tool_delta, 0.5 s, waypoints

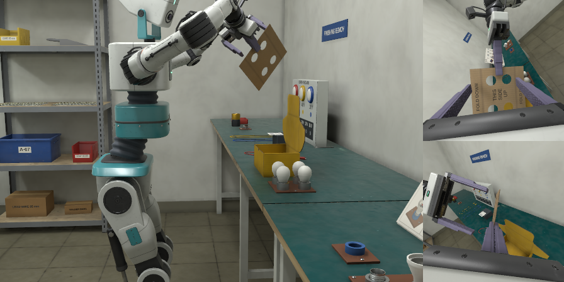R 166 -85 1744, 46 50 74, 67 35 -66, 1. L 163 -112 1814, 47 41 -79, -74 66 -10, 128. Base. Camera 393, 0 15 99, 100 0 0

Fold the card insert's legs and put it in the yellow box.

R500499500499500472499 L502501510499502509500 B500500500
